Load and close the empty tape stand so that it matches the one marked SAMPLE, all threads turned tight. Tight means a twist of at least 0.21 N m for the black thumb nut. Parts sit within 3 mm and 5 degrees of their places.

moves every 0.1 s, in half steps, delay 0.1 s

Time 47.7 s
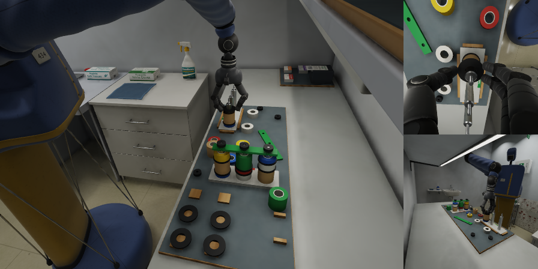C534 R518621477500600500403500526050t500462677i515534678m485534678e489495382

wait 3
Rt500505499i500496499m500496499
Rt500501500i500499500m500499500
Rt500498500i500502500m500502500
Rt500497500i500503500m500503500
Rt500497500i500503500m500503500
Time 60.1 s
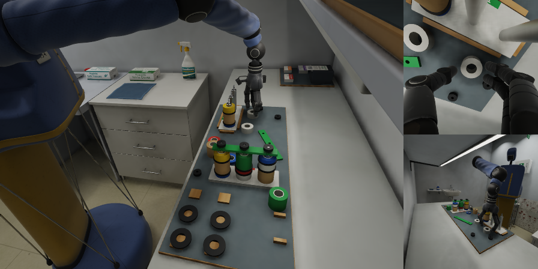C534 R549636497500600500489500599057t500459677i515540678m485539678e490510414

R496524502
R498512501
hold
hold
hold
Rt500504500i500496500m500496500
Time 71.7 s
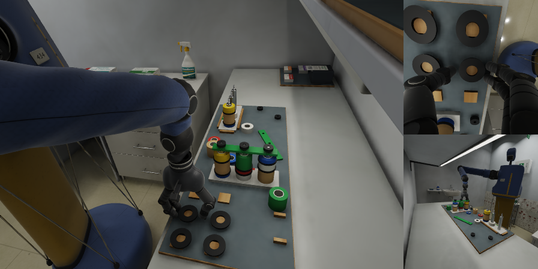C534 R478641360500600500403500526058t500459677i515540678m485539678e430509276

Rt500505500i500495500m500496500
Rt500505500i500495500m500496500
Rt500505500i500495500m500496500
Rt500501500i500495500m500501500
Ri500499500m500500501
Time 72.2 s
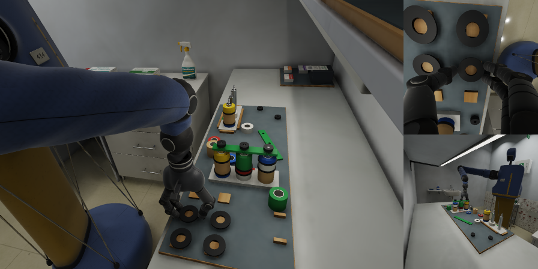C534 R478640360500600500403500526052t500461677i515536678m485535678e430509276

R496500502t500505499i500497499m500497500
Rt500510498i500494499m500494499
Rt500512497i500493498m500492498
R496488502i500492498
R496468502i500491498m500492498e488508492
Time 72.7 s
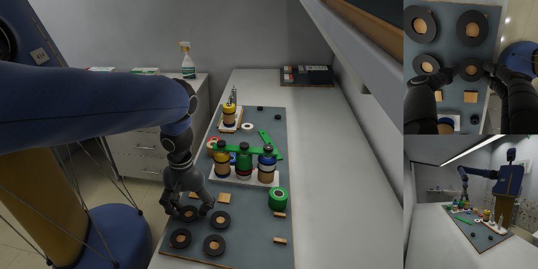C534 R478640360500600500403500526049t500463676i515535678m485534678e430509276

R497438503t500510498e478496485
R497412503e477480488
R501396508e482470493
R504392520e495464502
R512398538e514456516
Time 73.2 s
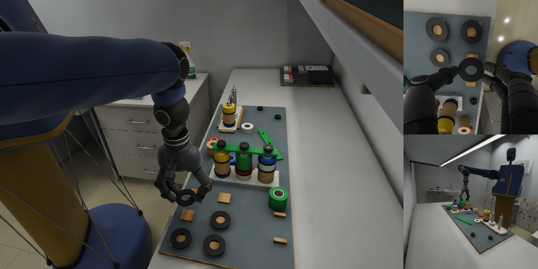C534 R478621361501600501403500526049t500463676i515535678m485534678e425505273

R520408561
R525430583
R529450596
R532470602e578456577
R533482606
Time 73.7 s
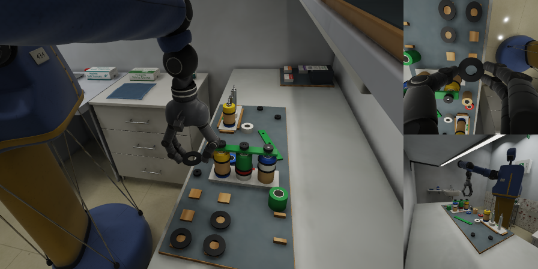C534 R486602383500600500403500526049t500463676i515535678m485534678e442489290

R532488608
R530492607
R532494608e567482588
R534494607e561472593
R531492606e555472596
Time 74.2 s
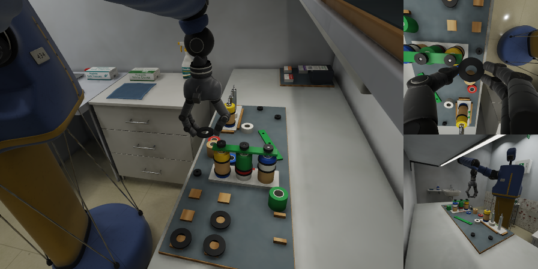C534 R495600411499600499403500526049t500463676i515535678m485534678e462482316

R531492606501500497500e550482594
R531492606e547492593
R532492608e545500592
R534492607e541500593
R533494606e537502595
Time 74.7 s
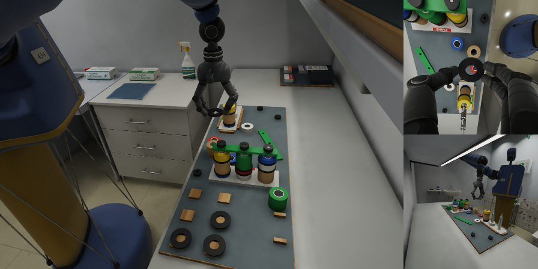C534 R505599440500600499403500526049t500463676i515535678m485534678e475478343

R531494606e534504597
R531494606e529504596
R531492606e526506598
R531492606e522508600
R531496606e518512601
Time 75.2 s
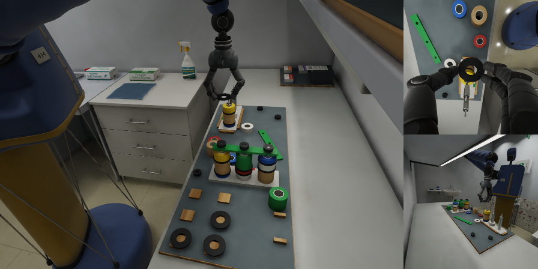C534 R513598465500600499403500526049t500463676i515535678m485534678e482478366

R531500605e515514598
R527504597e511516594
R524510584e508520584
R518520562e507524567
R511526539
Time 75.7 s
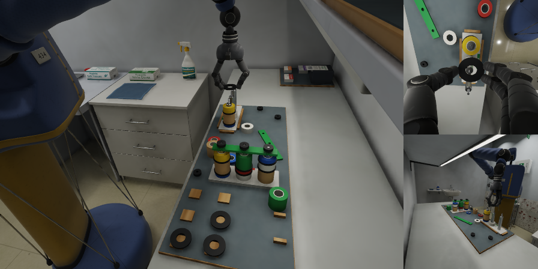C534 R521599491499600499403500526049t500463676i515535678m485534678e485481392

R504520520
R500508509
hold
hold
hold
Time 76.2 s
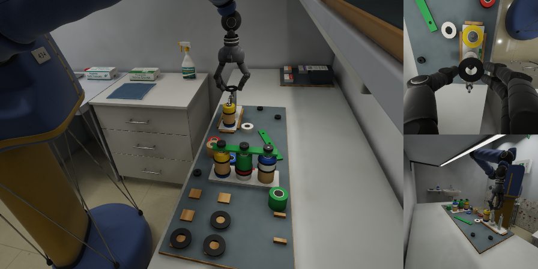C534 R523603494500600500403500526049t500463676i515535678m485534678e486484398

R499522503
R500546504
R500554504
R499548503
R496556500
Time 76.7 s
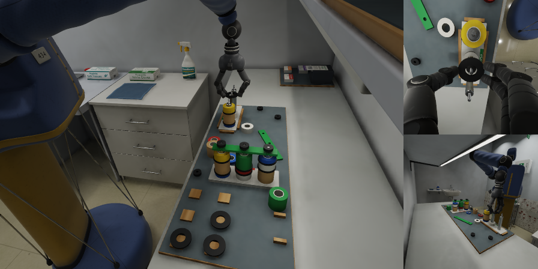C534 R523613495500600500403500525049t500463676i515535678m485534678e488489400

R496568500
R496568502e508546514
R499558503e506538508
R496542502e504528505
R496530500
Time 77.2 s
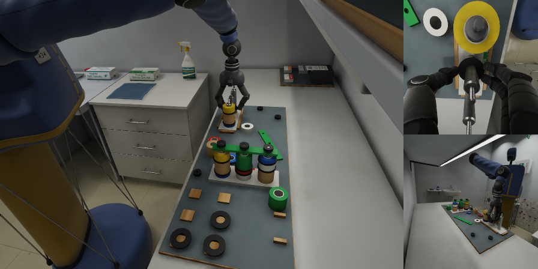C534 R523629495500600500403500526049t500463676i515535678m485534678e490499401

R496514502
hold
hold
R498496501
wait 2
Rt500505499i500496499m500496499
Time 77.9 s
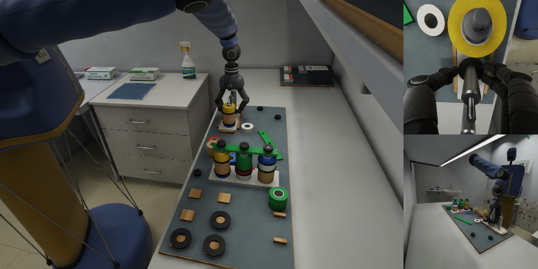C534 R523632495500600500403500526049t500463676i515535678m485534678e490502402

Rt500501500i500499500m500499500
Rt500499500i500502500m500502500
Rt500497500i500503500m500503500
Ri500503500m500503500
hold
Rm500502500
Rm500502500
hold
R498496501
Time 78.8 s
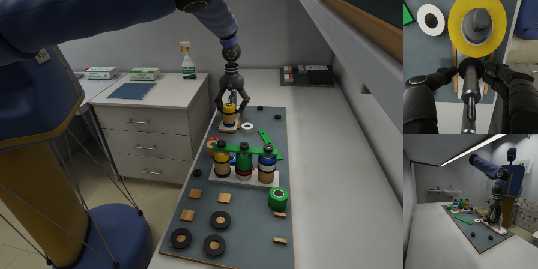C534 R523632495500600500403500526057t500459676i515539678m485538678e490502402

R498484501
R498466501
R498442501
R496420500
R491406489
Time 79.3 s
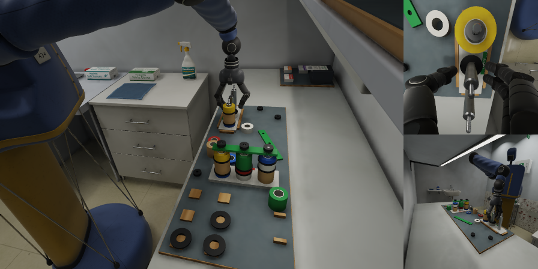C534 R523621495500600500403500526057t500459676i515539678m485539678e489495400

R483406472e488442464
R474422450
R464442433
R458468418
R453490413
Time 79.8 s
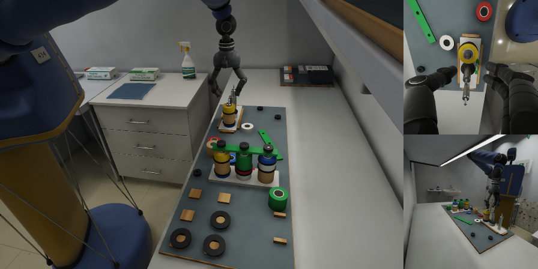C534 R516603480501600500403501526057t500459676i515539678m485539678e486482382

R452508412e490500413
R452520412e489506415
R455532417e491518421
R458548424e495532428
R466566436e498540446
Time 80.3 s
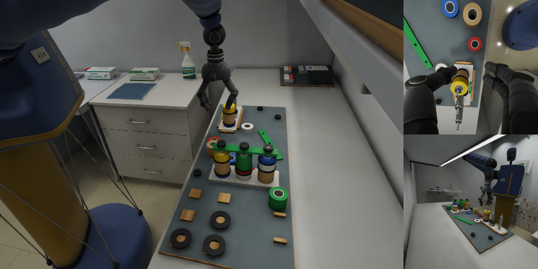C534 R504611457501600500403501526057t500459676i515539678m485539678e483485359

R474578455
R481580471
R489572485
R496560495
R498546501
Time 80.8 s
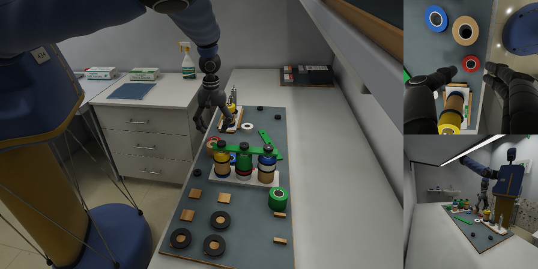C534 R500631450500600500403500526057t500459676i515539678m485539678e485498355

R498528501
R496510500
hold
hold
hold
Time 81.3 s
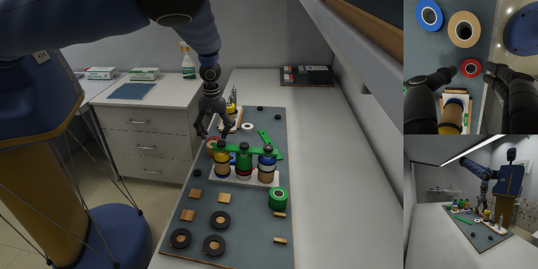C534 R500635449500600500403500526057t500459676i515539678m485539678e485500355

R500512504e502506505
R501524506
R501524506
R501516502
R498508501
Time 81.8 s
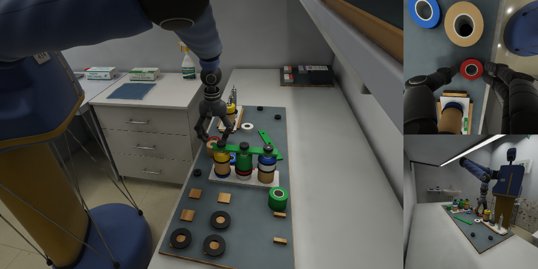C534 R501640450500600500403500526057t500459676i515539678m485539678e486503357

hold
hold
hold
Rt500505500i500495500m500496500
hold
Rt500505500i500495500m500495500
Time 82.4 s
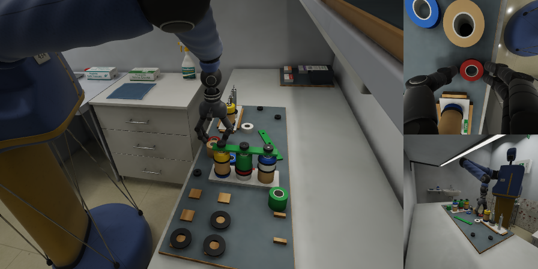C534 R500640450500600500403500526053t500462676i515537678m485537678e486503357

Rt500505500i500495500m500496500
Rt500505500i500495500m500496500
Rt500501500i500495500m500496500
Ri500499500m500500501
Rt500505499i500496499m500497500
Rt500511497i500493498m500495498
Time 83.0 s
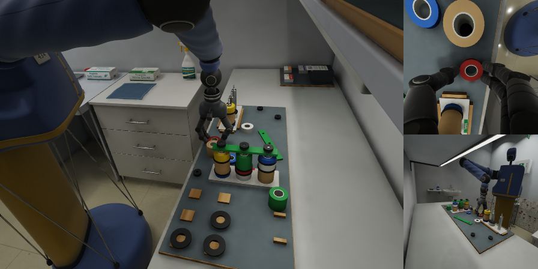C534 R500640450500600500403500526045t500465677i515533678m485533678e486503357

Rt500513497i500491498m500492498
R498488501t500512497
R498470501t500512497i500490498m500491498
R499446503
R499422503e489454490
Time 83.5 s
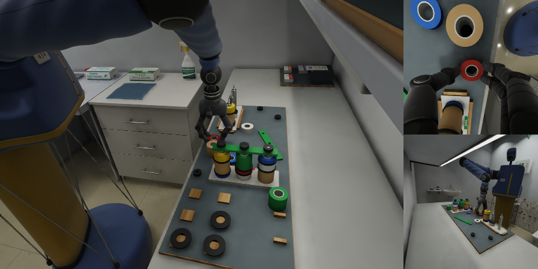C534 R500635450500600500403500526042t500467676i515532678m485532678e485500356

R501408508e488446492
R505404517e489444505
R513406534e493448518
R522412549e496454537
R530426563e502464554
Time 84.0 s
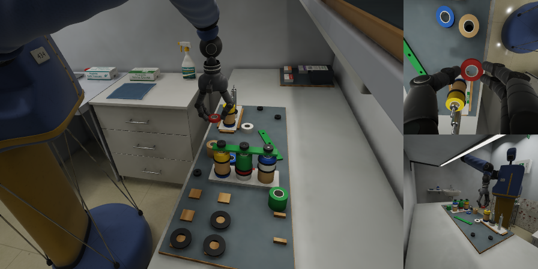C534 R503610456501600500403500526042t500467676i515532678m485532678e483485359

R536442576e507474567
R538454582e510482577
R540466587e510492583
R540476587e509498586
R540480587e507502586
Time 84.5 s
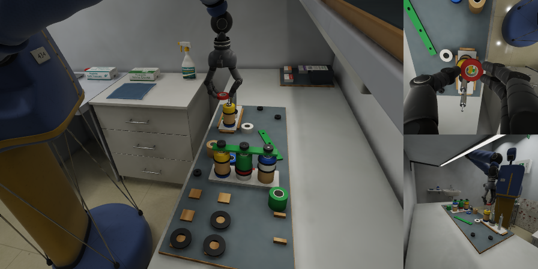C534 R515599478500600500403500526042t500467676i515532678m485532678e485480380

R537488580e505506581
R531498570e505512570
R523508551e504516555
R514518531
R505518517
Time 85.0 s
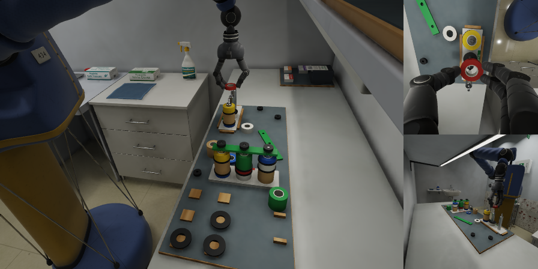C534 R522600493500600499403500526042t500467676i515532678m485532678e486481396

hold
hold
hold
hold
R499522503
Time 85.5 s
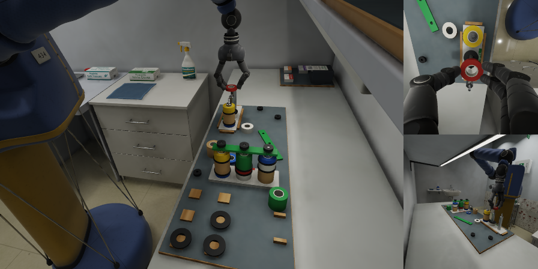C534 R523602494500600500403500525042t500467676i515532678m485532678e486483398

R501546502
R501552502
R499544503
R496554502
R496564500e510544507
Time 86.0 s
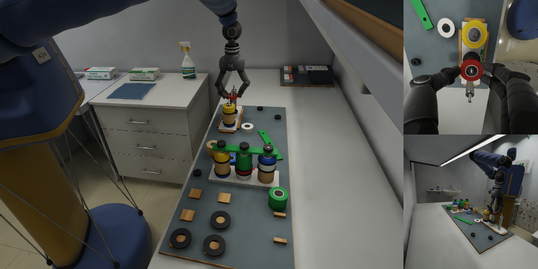C534 R523615495500600500403500526042t500467676i515532678m485532678e488492400

R498564501e508542509
R498554501e507538506
R496540502e505532507
R496528502e503524503
R496512502
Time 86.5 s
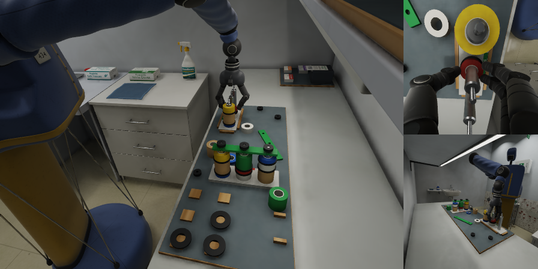C534 R524629495500600500403500526042t500467676i515532678m485532678e490500401

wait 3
Rt500509498i500492498m500494499
Rt500503500i500497500m500498500
Rt500499500i500501500m500501500
Rt500498500i500502500m500502500
Rt500497500i500503500m500503500
Rt500496500i500504500m500504500
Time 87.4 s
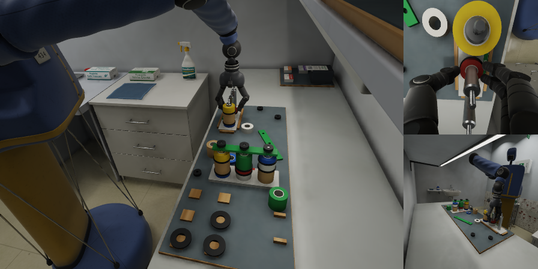C534 R523629495500600500403500526045t500466677i515534678m485533678e490500401

Rt500491500i500508500m500509500
R499496503m500507500
Rm500505500
hold
hold
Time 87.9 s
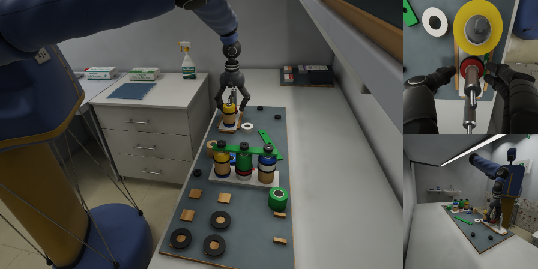C534 R523629495500600500403500526063t500456677i515542678m485542678e490500401

hold
R498492501
R498472501
R497448499
R495422489
R493406475e489444465
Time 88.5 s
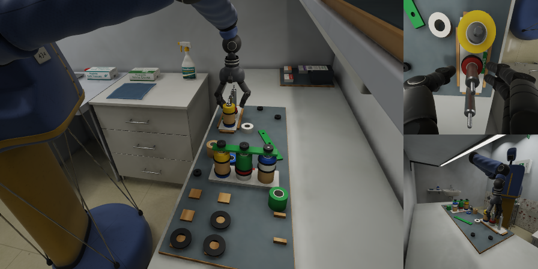C534 R523620494500600500403500526063t500456677i515542678m485542678e489494398

R491408449e488442442
R488422427e487450425
R485444406e487464410
R483464396e485476402
R481480392e485490397
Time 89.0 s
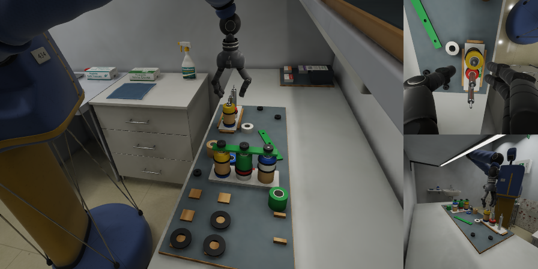C534 R520602473501600500403501526064t500456677i515542678m485542678e485481376

R481488392e482494399
R480494391e477496399
R480494391e474498400
R480492391e471502399
R482494390e467502401
